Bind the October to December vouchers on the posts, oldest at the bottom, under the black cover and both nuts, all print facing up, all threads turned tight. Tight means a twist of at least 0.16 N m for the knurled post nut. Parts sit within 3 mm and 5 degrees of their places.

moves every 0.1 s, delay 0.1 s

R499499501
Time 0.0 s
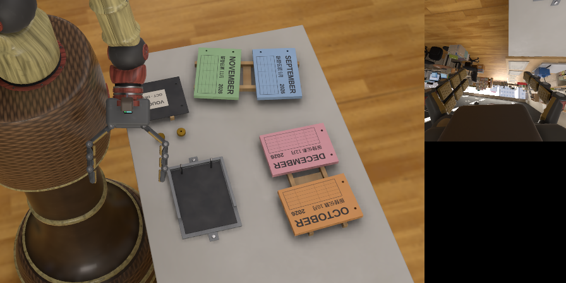C556 R454793419499558418599513508132e430653486

R504501501500501499500
R512504503500504498500
R524508505502507495500
R537512507503509493500
R545514509504511490500
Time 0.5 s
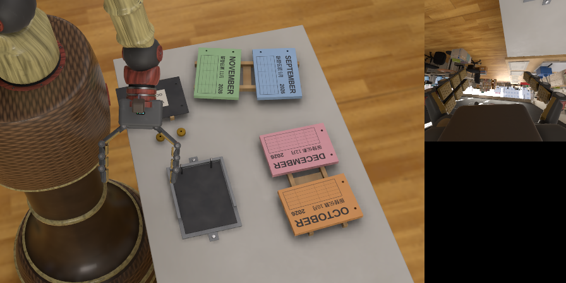C556 R462796421496559420600508500132e435655486

R547516510506511488500
R546514509508511488500
R543513509509510488500
R541513509510510487500
R540513509511510488500
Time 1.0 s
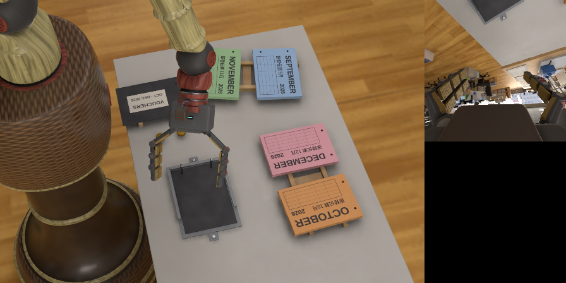C556 R488805426493570429597489479132e449662486

R540512508511510489500
R539512508512510490500
R538512509513510491500
R537511508512510491500
R536512508512511491500
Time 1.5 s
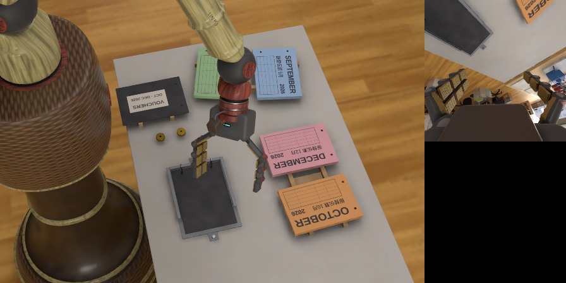C556 R510812430494585447587478456132e457666483

R536513508512511490500
R536513508512511491500
R536513508512511491500
R537514509512512492500
R537515509512513494500
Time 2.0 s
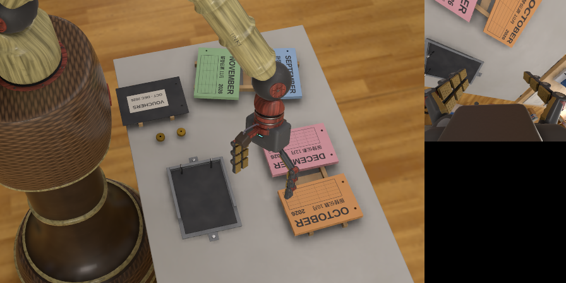C556 R531820434499595468571478433132e466674478

R537516508512513495500
R537518508511514496500
R538519508511514497500
R538521509511514497500
R536522508509515498500
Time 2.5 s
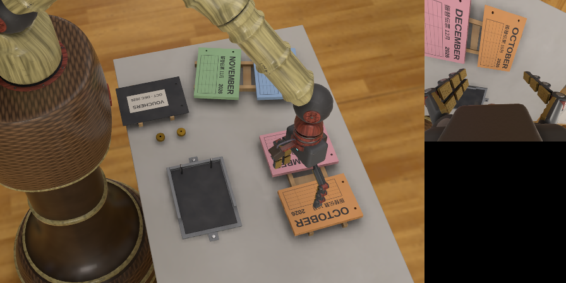C556 R553831438500599488549490413132e478690472

R533523507507514499500
R526519507505511499500
R516513505504508499500
R508507503502505499500
R503503501501502499500
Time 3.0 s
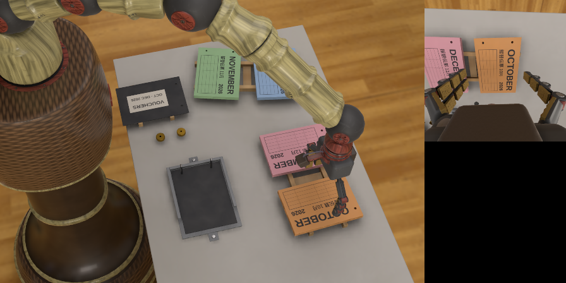C556 R568842441499600500529500404132e487710469

R501501501500501499500
hold
hold
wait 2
R498497500
R497496501
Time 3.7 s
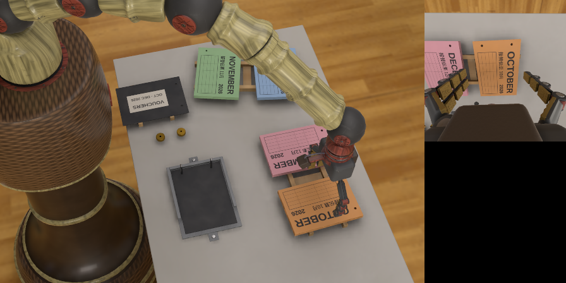C556 R569843441500600500528500404132e488712469

R497495501
hold
hold
hold
hold
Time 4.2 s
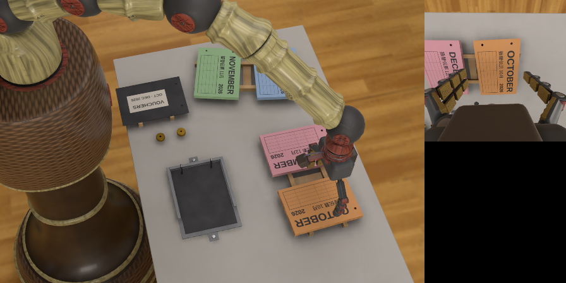C556 R569842441500600500528500404132e488711469

hold
R498498501
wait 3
R497506499
R496514497
R494523496
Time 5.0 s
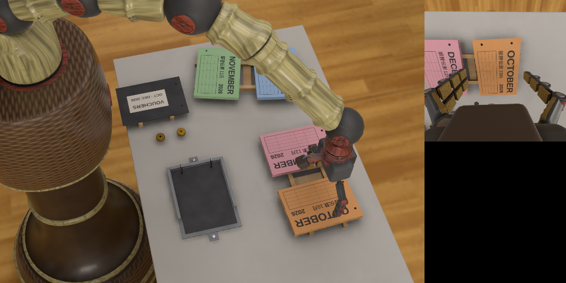C556 R568844441500600500528500404132e488712469

R495526495
R494523498
R497514500
R499504501
hold
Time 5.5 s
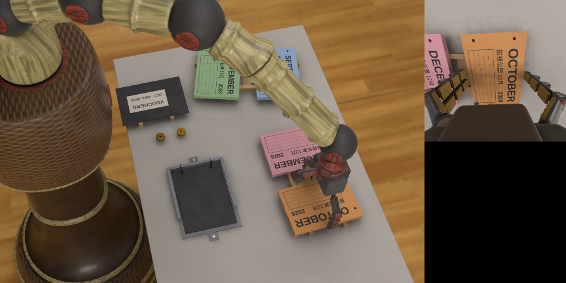C556 R567856439500600500528500404132e489720467

hold
hold
R498499500500500499484
hold
R498498501500500500500
hold
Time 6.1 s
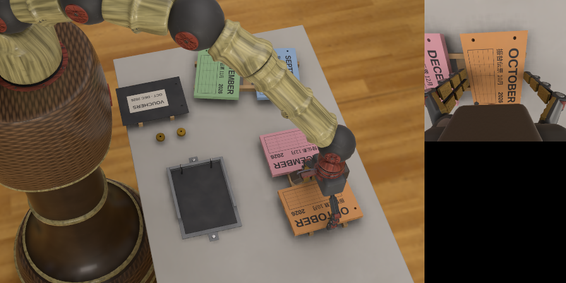C556 R567856439501600500528500404132e489720467

R499497501
hold
hold
hold
R499496501
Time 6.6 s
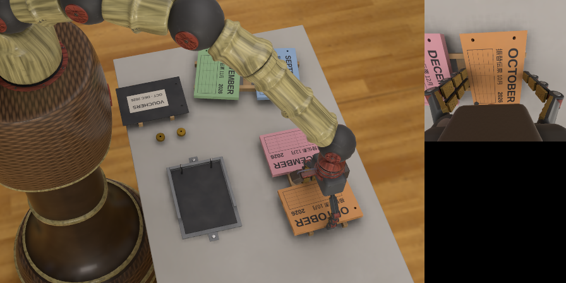C556 R567856439500600500528500404127e489720467

R499489501
R498480501500499500500
R492473502500493500500
R483473503500488500500
R476477505500484500500
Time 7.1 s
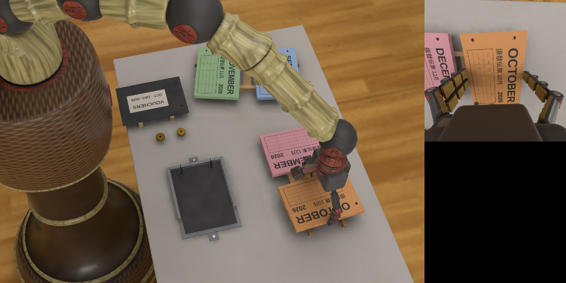C556 R566850439500600500532500405127e488714467

R470482506500483500500
R468487506500483501500
R467489507501482501500
R467491507501482501500
R467492507500483500500
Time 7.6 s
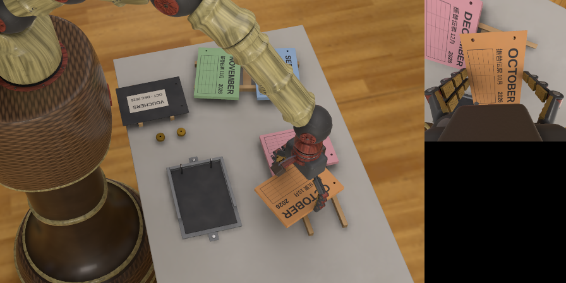C556 R551842442501600500561499421127e481698468

R467492507500483500500
R466492507500482501500
R466494507500482501500
R467495507500482501500
R466495507500483501500
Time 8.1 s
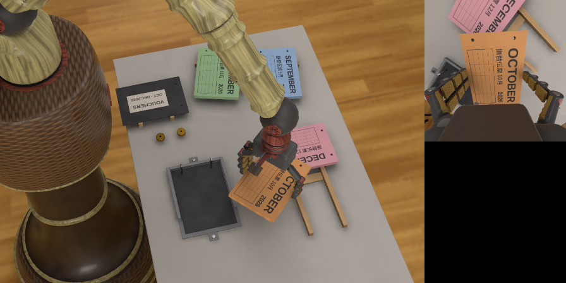C556 R533839446501600500584499446127e473687469

R467495507500483500500
R466497507501483500500
R466497507501482501500
R466497507500482501500
R466498507500483501500
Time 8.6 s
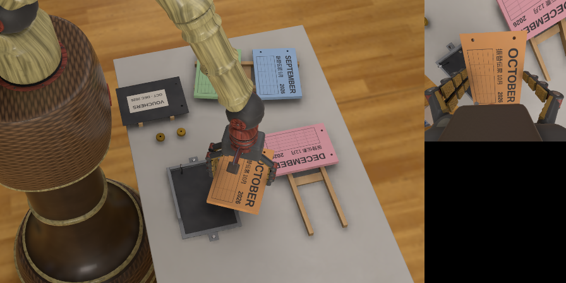C556 R515838449500600500597500477127e466679470

R466500508500483501500
R467500507500483500500
R469501507500484500500
R473502506500486500500
R480502504500490501500
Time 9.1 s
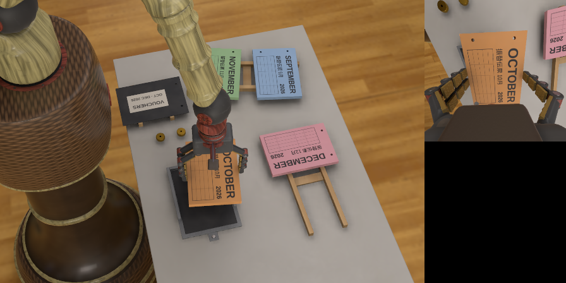C556 R498839453500600500600500510127e460674470

R487501503500494501500
R493499502500496500500
R495499502
hold
hold
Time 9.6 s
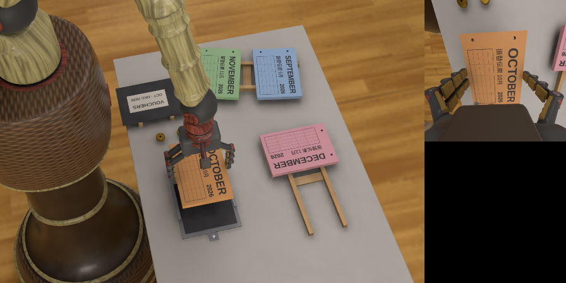C556 R492841454500600500598500522127e459674470

hold
hold
R499498500500499500500
hold
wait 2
R500501496
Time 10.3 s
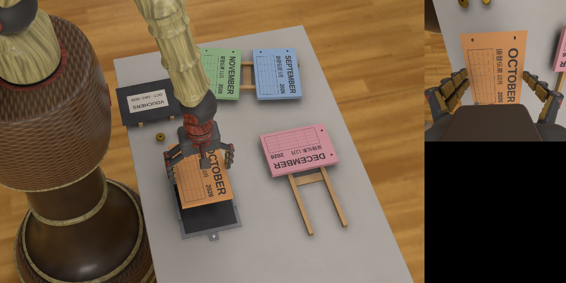C556 R491841454500600500597500523127e459674469

R501504490
R503507485499500499500
R503508483
R501507490
R500505497
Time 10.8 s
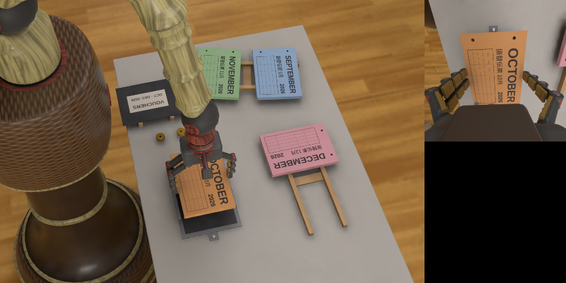C556 R493845448500600500597500523127e460678465

R499504501
R499504501
hold
hold
R499498500
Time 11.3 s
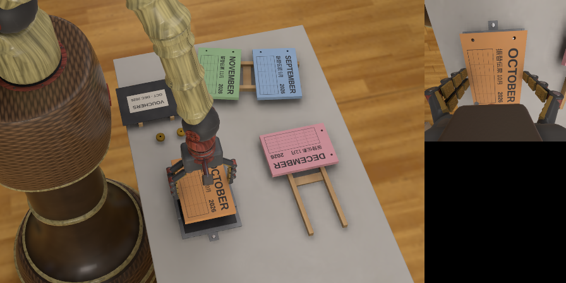C556 R493848447500600499597500523127e462681464

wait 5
R499498501
hold
hold
R499504501
R499511501
R499516501
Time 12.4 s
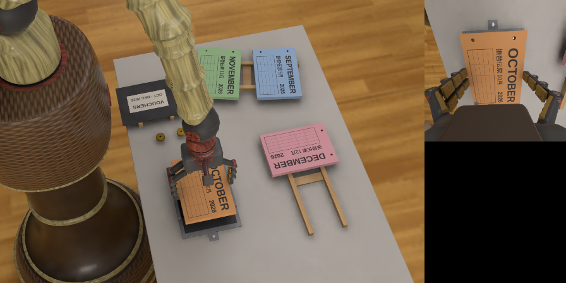C556 R493849447500600499597500523127e462682464

R499517500
R498514501
R498508501
R498502501
hold
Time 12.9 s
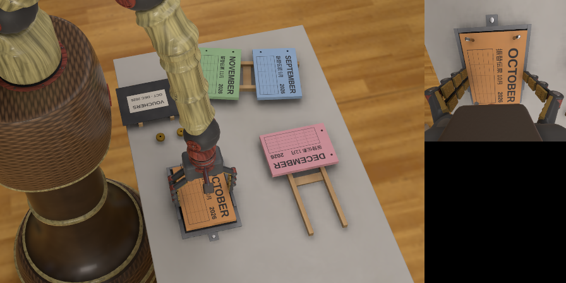C556 R493858447500600499597500523127e466689462

hold
R499498501500500500510
hold
hold
hold
hold
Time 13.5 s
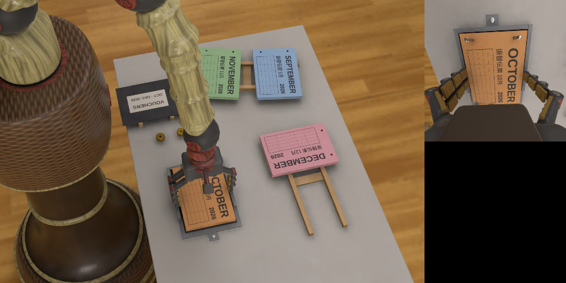C556 R493858447500600499597500523128e466689462

hold
hold
hold
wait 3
R499489501
R499479503500501500500
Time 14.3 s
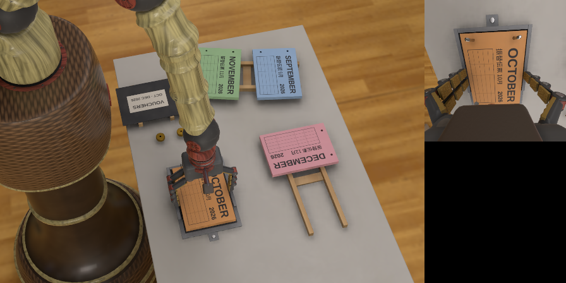C556 R493858448500600499597500523132e466689462

R501469514500502500500
R502466528500504500500
R503470540500504500500
R504477547500504500500
R505483551500504500500
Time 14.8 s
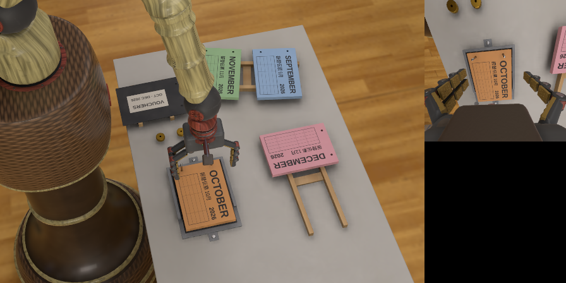C556 R495843461501600499599499517132e462677472

R505486552501504500500
R503490552501504501500
R504492552501504500500
R504495553501504500500
R504496554501504500500
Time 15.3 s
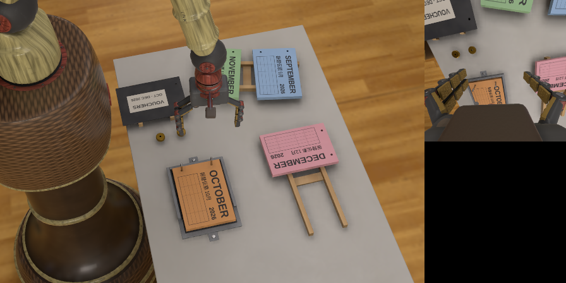C556 R498837489501600498600500509132e461671492

R505498554501504500500
R505500554501504500500
R504502553501504500500
R505504553502504500500
R505507552502504500500
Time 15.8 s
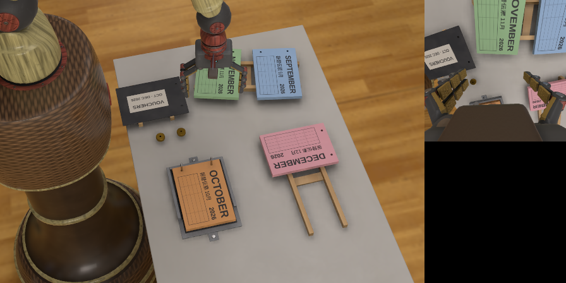C556 R501837518500600498600500501132e462671512

R505509551501504500500
R505511547501503500500
R504513542501503500500
R502511530
R501508518502501499500
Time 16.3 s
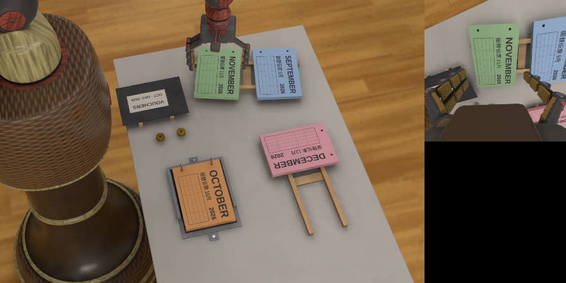C556 R504843544500600498600500494132e464678529

R501505509502501499500
R500503504501501500500
hold
R500499500
hold
